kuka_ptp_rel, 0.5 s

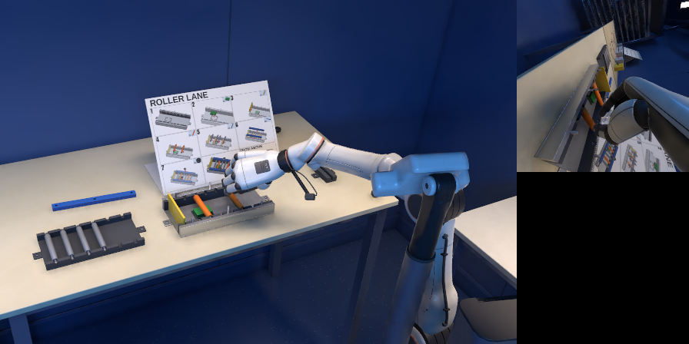R joints -23 7 102 51 50 -146, 605 381 66, 60 27 -76, -27 95 13, 8, tips 21 46 177, 22 87 178, 9 62 104, -14 57 93, -30 56 83. Torso joints 270. Base. Camera -768 633 1054, 81 -19 -55, -18 -98 7

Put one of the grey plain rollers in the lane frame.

PTP_REL {A1 -9.05, A2 1.77, A3 -7.47, A4 -6.86, A5 -4.27, A6 15.92}
GRIP(7.6)
SET_little({little_x 0.6, little_y -1.0, little_z 1.4})
